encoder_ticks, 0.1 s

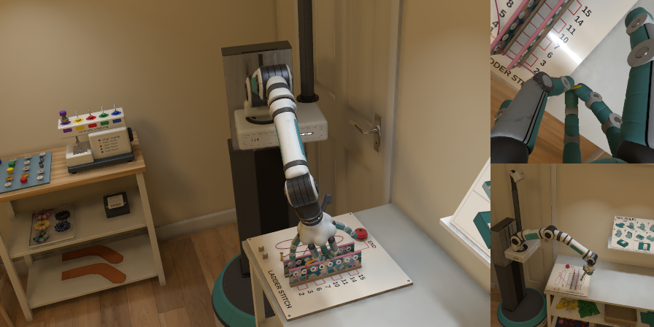R joints -1 60 57 16 74 -6, 725 77 173, -17 26 -95, 99 4 -16, 3, tips 0 -10 146, 90 -29 145, 7 8 146, -6 7 145, -90 -29 145. Torso joints 738. Base. Camera 1838 -166 1095, -88 4 -48, 9 99 -9
2039,2726,2694,2231,2888,1978,3,0,-10,146,90,-29,145,7,8,146,-6,7,145,-90,-29,145,738,0,0,2048

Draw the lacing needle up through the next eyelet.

1994,2674,2811,2115,2837,1757,0,0,-3,142,89,-29,145,2,3,142,-1,2,142,-90,-30,144,738,0,0,2048
